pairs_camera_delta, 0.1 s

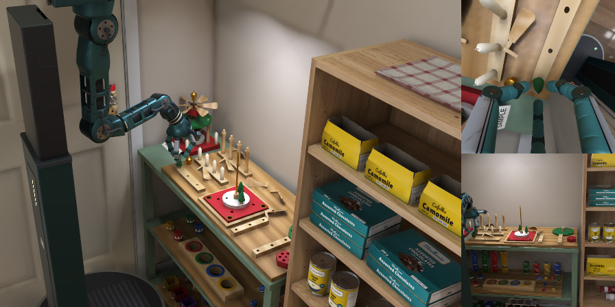R -197 7 2203, -4 87 49, -92 16 -35, 33, tips 0 -25 152, 22 12 153, -22 13 152. Base. Camera 1193, 4 -87 -50

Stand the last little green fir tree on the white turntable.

position x=-1 y=+22 z=+12 rotation rx=+0.3 ry=-0.1 rz=+0.3 thumb thumb_x=+0 thumb_y=+0 thumb_z=+0 index index_x=+0 index_y=+0 index_z=+0 middle middle_x=+1 middle_y=+0 middle_z=+0
